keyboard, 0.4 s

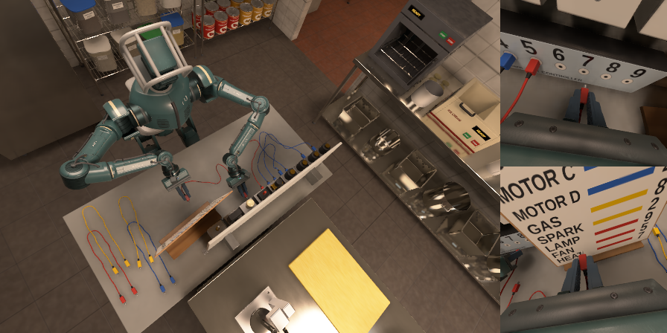R -87 1098 319, 46 68 -57, -78 1 -62, 13. L 198 1205 382, 45 68 -57, -78 0 -62, 13. Base. Camera 1267, 17 90 40, 98 -19 0

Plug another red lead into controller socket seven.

R> x13 L> d18 r5 s11 x13
